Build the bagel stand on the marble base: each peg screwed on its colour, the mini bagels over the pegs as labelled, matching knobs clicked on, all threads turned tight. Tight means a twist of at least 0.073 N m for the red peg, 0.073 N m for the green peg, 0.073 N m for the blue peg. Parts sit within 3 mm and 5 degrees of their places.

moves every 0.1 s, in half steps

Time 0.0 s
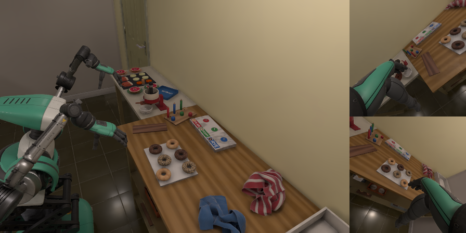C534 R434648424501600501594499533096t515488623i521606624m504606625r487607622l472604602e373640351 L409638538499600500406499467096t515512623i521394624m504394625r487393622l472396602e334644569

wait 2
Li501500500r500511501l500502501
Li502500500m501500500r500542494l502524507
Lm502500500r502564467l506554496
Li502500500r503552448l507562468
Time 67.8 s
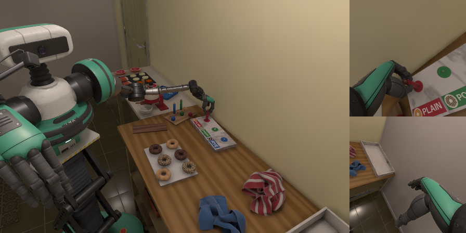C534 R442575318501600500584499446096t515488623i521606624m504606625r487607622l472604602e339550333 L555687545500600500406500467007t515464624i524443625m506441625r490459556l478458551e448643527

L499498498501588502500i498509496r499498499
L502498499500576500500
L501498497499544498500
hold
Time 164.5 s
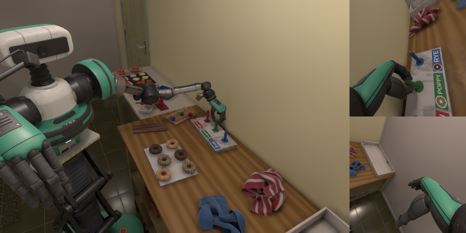C534 R442575317501600500584499446096t515488623i521606624m504606625r487607622l472604602e339550333 L566686518500600500419501558012t515468625i524441625m506442625r490459556l478458551e468637514

L497500499500436500500t501501500i500497500m500497500
L499500498499408498500t501502500i500497500m500496500e444556504
L499500496499392498500t501502499
L499498498499386498500t500501500r500500502l500501501
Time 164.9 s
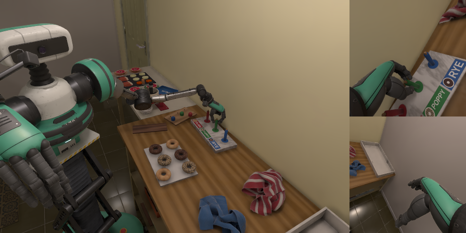C534 R442575317501600500584499446096t515488623i521606624m504606625r487607622l472604602e339550333 L565686518500600500400500496017t516469624i524438625m506438625r490459556l478458551e458647514

L499500498501384497500i500499500m500499500r500501506l501502503
L501500497501384497500l500501503
L502500499502384499500t499500500r500500503l501501505
L502500499500384500500m500499500r500500502l500501504
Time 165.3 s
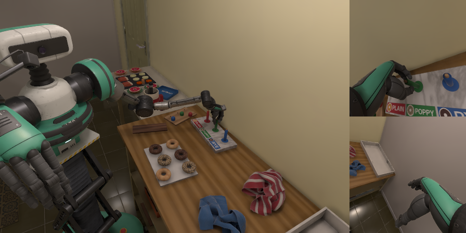C534 R442575317501600500584499446096t515488623i521606624m504606625r487607622l472604602e339550333 L565687518501600500436500423018t515470624i524437625m506437625r490460562l479460556e462651503

L500500500500390500500r500500502l500501504
L500500500501396502500l500501502
L498498501503424501500i500499500r500500502l500500502
L497496499503464501500r500500502
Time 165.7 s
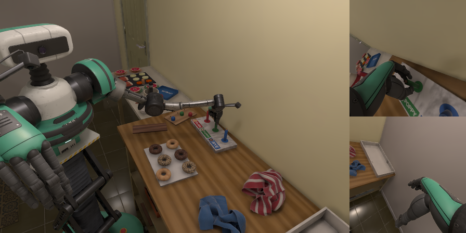C534 R442575317501600500584499446096t515488623i521606624m504606625r487607622l472604602e339550333 L566686518501600500494500400019t515470624i524436625m506436625r490460564l478461559e477640489

L496500499501490502500r500500502
L498500501
hold
hold
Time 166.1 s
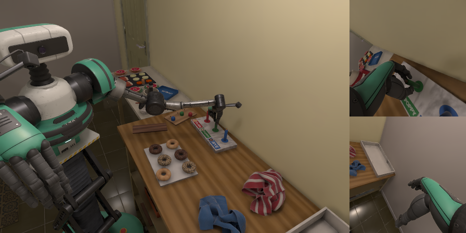C534 R442575317501600500584499446096t515488623i521606624m504606625r487607622l472604602e339550333 L565687518500600500495500400019t515470624i524436625m506436625r490460566l478461560e478638488

hold
Lt500495500i500504500m500504500
L498498501500502500500
Li500504500
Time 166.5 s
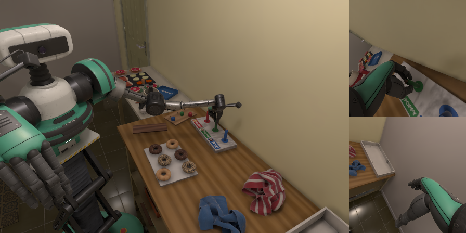C534 R442575317501600500584499446096t515488623i521606624m504606625r487607622l472604602e339550333 L565686518500600500494500400012t515466624i524439625m506439625r490460566l478461560e478638489

L500500500501508502500t500496500i500504500m500504500
L500500500501528502500t500499499i499500500m500499500
L500500500500554500500t501492497i499503499m500502499r500500499l501500499
L500500500500582500500t502486495i498506498m500505497r500500497l501500497
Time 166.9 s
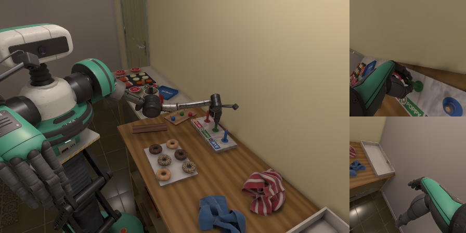C534 R442575317501600500584499446096t515488623i521606624m504606625r487607622l472604602e339550333 L565687518500600500468500405010t515464624i524440625m506440625r490460565l479461559e473644492

L500498500500600500500t502482494i499509497m500508497
L500498500500608500500m500508497r500500497e434532575
L500498500498608501500t501483494r500500497l501500498
L503498501499608503500m499508496l501499498
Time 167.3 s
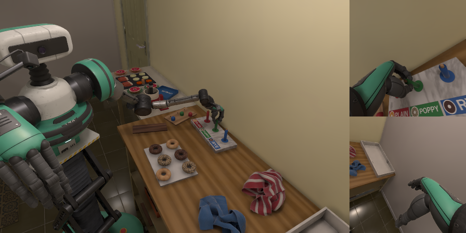C534 R442575317501600500584499446096t515488623i521606624m504606625r487607622l472604602e339550333 L565687518500600501416500446007t516463624i524441625m506440625r490460562l479461556e460651507

L503498501500608500500m499509496r500500497l501499498
L503498501500608500500r500500497l500500498
L503498501498606501500
L503498501498600501500m500508497r500499497l500500498
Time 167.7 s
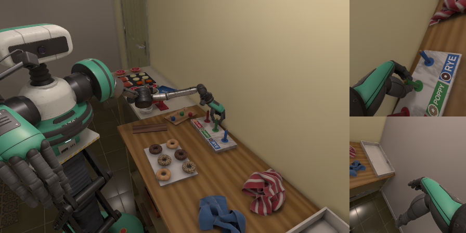C534 R442575317501600500584499446096t515488623i521606624m504606625r487607622l472604602e339550333 L565687518500600501405499530007t515464624i524442625m505441624r491460559l479460554e459645516

L503498501498594501500
L502498499498568501500
L502498499498534501500r499499499l500499499
hold
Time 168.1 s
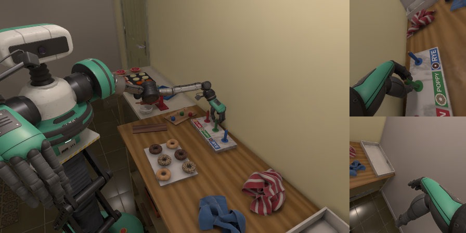C534 R442575317501600500584499446096t515488623i521606624m504606625r487607622l472604602e339550333 L565686518500600500425501566007t516464624i524442625m505442625r490459557l479459552e469635514

hold
Lt500483494i498506498m500506497r500499499l500499499
L501498497500498500500t500492497i499503499m500503498r500499500
L501498497500494500500t500501500i501500500m500500499r500501500l500501500
L503498497500482500500i500499500m500499500r500501501l500501501
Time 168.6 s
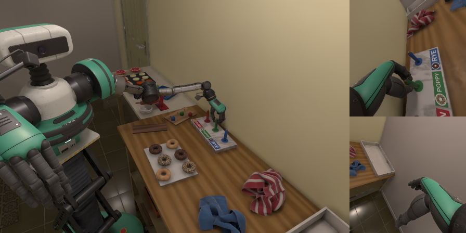C534 R442575317501600500584499446096t515488623i521606624m504606625r487607622l472604602e339550333 L565686518501600500424501565009t516465624i524442625m505441624r490458556l478459551e468636514

L501498497500464500500t500501500i500498500m500498500
L501500496500434500500t500500499i500497500m500497501e455558498
L499500498500408500500t500501499i500497500m500497500
L499500498499392498500m500498500e461560477
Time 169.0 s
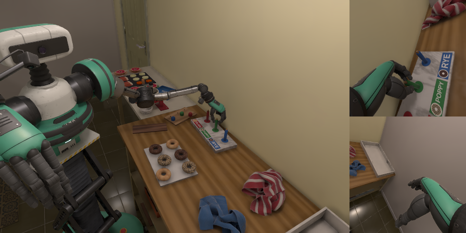C534 R442575317501600500584499446096t515488623i521606624m504606625r487607622l472604602e339550333 L565686518500600500404500526014t516468624i524439625m505439625r490459557l478459552e460645514

L499498498499386498500
L501500497499384498500t500501500r500500501l501500501
L502500499502384499500i500499500m500499500r500502503l501502503
L502502499502384499500t500502501m501499501r500501506l501501505
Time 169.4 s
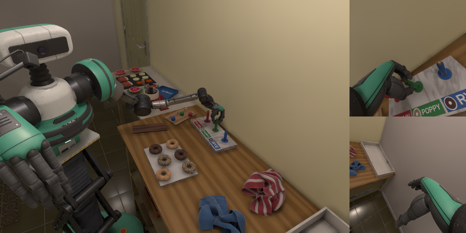C534 R442575317501600500584499446096t515488623i521606624m504606625r487607622l472604602e339550333 L565686518500600499415500447016t516469624i524438625m505438624r490460558l478460553e460652505

L500500500502384499500m501499501r500500504
L499498498502392499500i500499501r500500503l500500503
L500498500502400499500m500499500r500500502l500500502
L500498500503422501500r500500502
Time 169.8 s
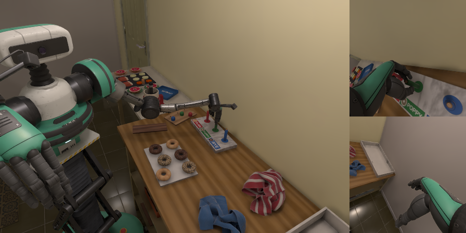C534 R442575317501600500584499446096t515488623i521606624m504606625r487607622l472604602e339550333 L566687518501600499477500403019t515471625i524436626m506437625r490460563l478461558e473644491

L497498499501458502500r500500502l500500502
Lr500500502
hold
hold
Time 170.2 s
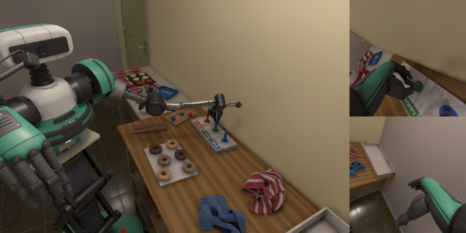C534 R442575317501600500584499446096t515488623i521606624m504606625r487607622l472604602e339550333 L565686518500600500495500400020t515471625i524436626m506436625r490460566l478461559e478639488

Ll501500500
Lt500497500i500504500m500502500
Lt500494500i500506500m500505500
L499500498500502500500i500507500
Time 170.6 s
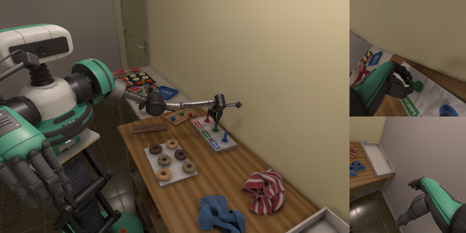C534 R442575317501600500584499446096t515488623i521606624m504606625r487607622l472604602e339550333 L565686518500600500495500400013t516467625i524440626m506439625r490460566l479461559e478639488

Lt499495500m500505500
L500500500500506500500t500497499i499503499m500501499
L500500500501526502500t501491497i498506498m500503498r500499498l500500498
L500500500501552502500t501488495i498507497m500504497r500500497
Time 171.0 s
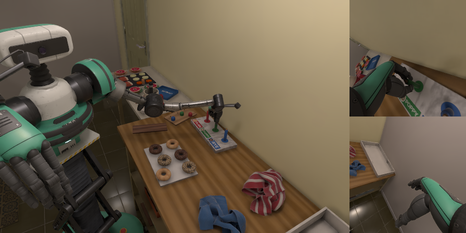C534 R442575317501600500584499446096t515488623i521606624m504606625r487607622l472604602e339550333 L565686518500600500487500401009t515465625i524441626m506440625r490460565l479461559e476641489

L500500500500578500500l501500497
L500498500500598500500t501489496i498508497m500505498r500500497
L500496500500606500500r500500497l501499497
L500496500500608500500t502486496i498508497
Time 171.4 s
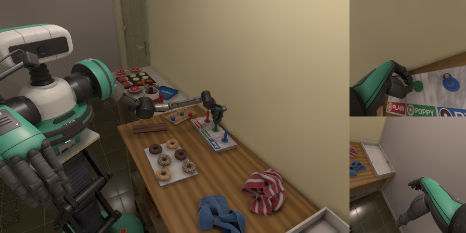C534 R442575318501600500584499446096t515488623i521606624m504606625r487607622l472604602e339550333 L565687518500600500423500437008t515464624i524442626m506441624r490460561l479460555e463652500

L500498500500608500500t502484494i498509496m500506497r500500497l500500498
L502498499501608502500t502482493i498510496m500507497l500500498
L502498499501608502500r500499497l500500498
L502498499498608501500l500499498e522458528
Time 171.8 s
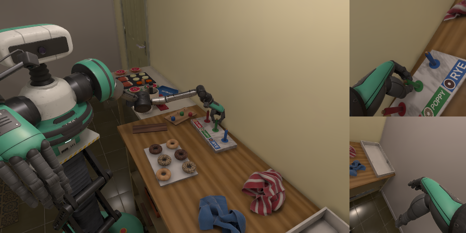C534 R442575317501600500584499446096t515488623i521606624m504606625r487607622l472604602e339550333 L565687518500600501400499510008t515464624i523442625m506441624r491460558l479460553e458649512

L502498499498602501500
L502498499499596503500
L502498499499572503500r499499499l500499499
L499498498498536501500
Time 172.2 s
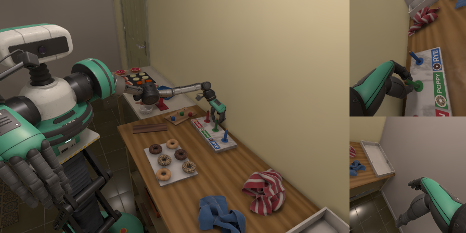C534 R442575317501600500584499446096t515488623i521606624m504606625r487607622l472604602e339550333 L565686518500600500423500564008t516465624i524442625m506442624r490459557l479459552e468637513

L499498498
Lm499505498r500498499
hold
Lt500491497i499505499m500503499r500499500
Lt500501500i500501500m501500500r500501500
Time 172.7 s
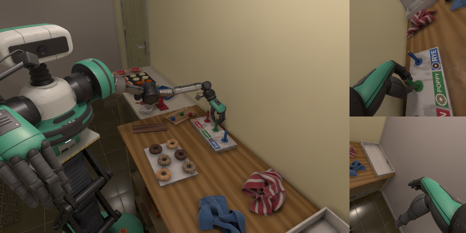C534 R442575317501600500584499446096t515488623i521606624m504606625r487607622l472604602e339550333 L565686518501600500424501565008t516465624i524442625m506442624r490457556l478458551e469636512

L501498497500490500500i500499500m501499500
L501498497500476500500t500501500i500498500m500498500r500501500
L499500498500450500500t500501500i500497500m500497500
L499500496500420500500t500501500i500497500m500497500
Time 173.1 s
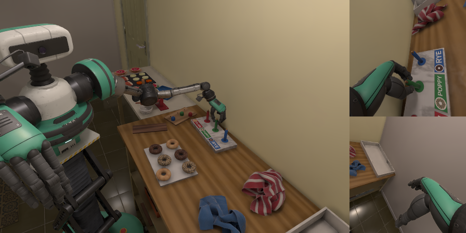C534 R442575317501600500584499446096t515488623i521606624m504606625r487607622l472604602e339550333 L566686518500600500413500550013t516468624i524440626m506440624r490458556l478458551e465641514

L497500497499398498500e449562492
L499498496499390498500
L501500497499386498500t500501500i500498500r500501502l500501501
L501500497499384498500m500499501r500501504l501503503
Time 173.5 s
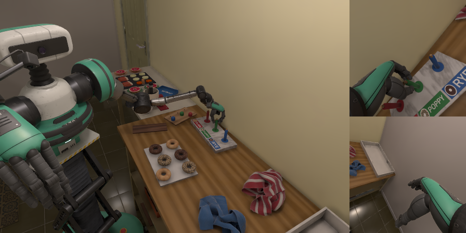C534 R442575317501600500584499446096t515488623i521606624m504606625r487607622l472604602e339550333 L565686518500600500403500475016t515469624i524438626m506438624r490459557l478459551e458651510

L501500497501384497500m500498501l500502505
L501500497502384499500r500500506
L500500500500388500500r500500505l500500502
L500500500501396502500r500500504l501500502
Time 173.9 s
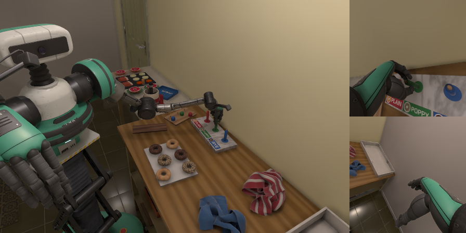C534 R442575317501600500584499446096t515488623i521606624m504606625r487607622l472604602e339550333 L566686518501600499452500412018t515469624i524436626m506436625r490460563l478461556e468649496

L500500500501408502500
L497498499503440501500r500500502l500500502
L497498497l500500502
L497500499501496502500
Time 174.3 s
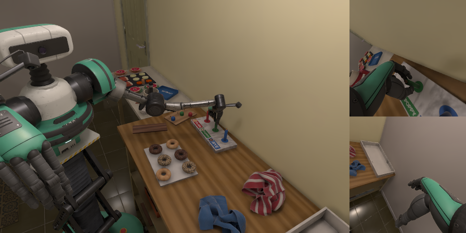C534 R442575317501600500584499446096t515488623i521606624m504606625r487607622l472604602e339550333 L566686518501600501495501400018t515470624i524436626m506436625r490460566l478461558e478639488

hold
hold
Lt500498500i500503500m500502500
L500500500500502500500t500495500i500506500m500505500
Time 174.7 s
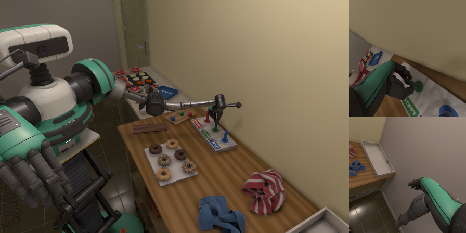C534 R442575317501600500584499446096t515488623i521606624m504606625r487607622l472604602e339550333 L565686518500600500495500400018t515469624i524437626m506437625r490460566l479461559e478638487

Lm500505500
L498500501500508500500t499496500i500505500m500505500
L498500501500530500500t500497499i499503499m500502499
L499500498501554502500t501489496i499506497m499505497r500500498l500500499
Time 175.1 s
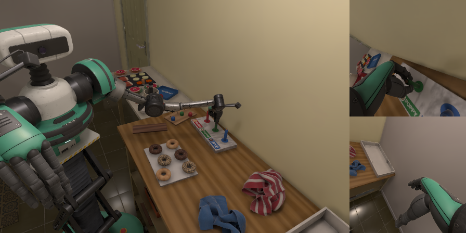C534 R442575317501600500584499446096t515488623i521606624m504606625r487607622l472604602e339550333 L565686518500600500490500400010t515466625i524441626m507441626r490460566l479461559e475642489

L499500498501580502500t502482493i498509496m499507496r500500497l501500497
L500498500498598501500t501482493i498510496m499508496
L500496500498608501500i498510497r500500497
L500496500500610500500m500509496r500500497l501500498
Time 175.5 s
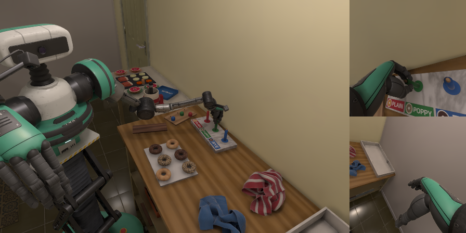C534 R442575317501600500584499446096t515488623i521606624m504606625r487607622l472604602e339550333 L565687518499600500428499431007t515463623i524442625m505441625r490460563l479461556e463652500

L500496500500608500500l500500498
L501498502500608500500r500500497l500500498
L501498502501608502500r500500497l500500498
L500498500501606502500
